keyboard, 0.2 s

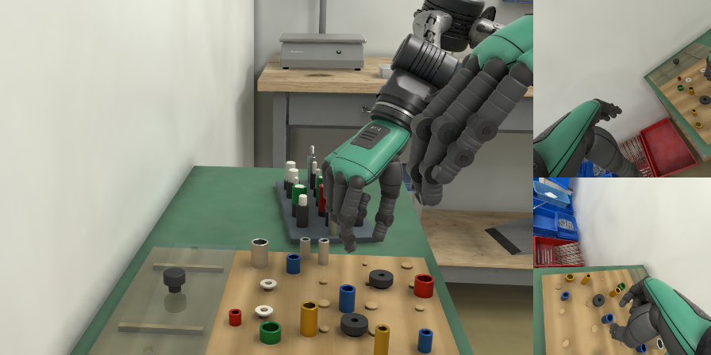R 119 298 687, 1 100 1, -79 1 -61, 19, tips 15 23 124, 15 70 126, 6 43 74, -10 40 66, -21 40 59. L 168 133 405, 0 100 -1, 100 0 -2, 96, tips 15 12 123, 21 -106 124, 4 -106 125, -13 -107 122, -28 -104 102. Base. Camera 1227, 0 31 95, 100 -1 0

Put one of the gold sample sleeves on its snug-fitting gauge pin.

R> d2 f7 s43 x1
